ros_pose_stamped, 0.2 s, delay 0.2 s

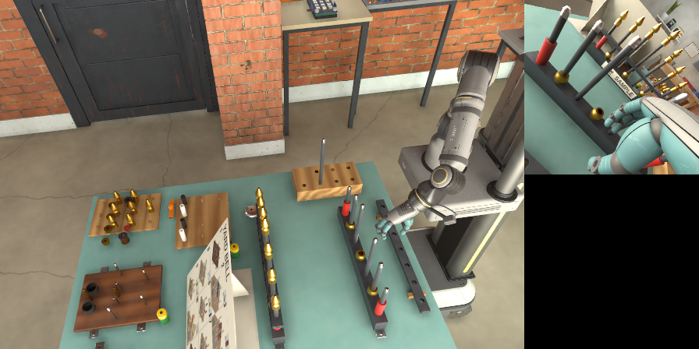R 360 300 132, 0 0 -100, 100 0 0, 43, tips 13 12 105, 20 67 106, 5 69 105. Base. Camera 755 892 1070, -5 -68 -73, -99 12 -5
pose: {position: {x: 0.3601, y: 0.3003, z: 0.1317}, orientation: {x: 0.708, y: 0.706, z: 0.001, w: 0.000}}
gripper: {position: 0.0430}
thumb: {thumb_x: 0.0127, thumb_y: 0.0123, thumb_z: 0.1046}
index: {index_x: 0.0202, index_y: 0.0671, index_z: 0.1055}
middle: {middle_x: 0.0054, middle_y: 0.0687, middle_z: 0.1053}
base: {forward: 0.0000, left: 0.0000, turn_left: 0.000}

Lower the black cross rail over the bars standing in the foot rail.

pose: {position: {x: 0.3157, y: 0.2934, z: 0.0752}, orientation: {x: 0.708, y: 0.706, z: -0.001, w: -0.001}}
gripper: {position: 0.0401}
thumb: {thumb_x: 0.0127, thumb_y: 0.0126, thumb_z: 0.1042}
index: {index_x: 0.0202, index_y: 0.0648, index_z: 0.1051}
middle: {middle_x: 0.0052, middle_y: 0.0661, middle_z: 0.1049}
base: {forward: 0.0001, left: 0.0001, turn_left: 0.000}
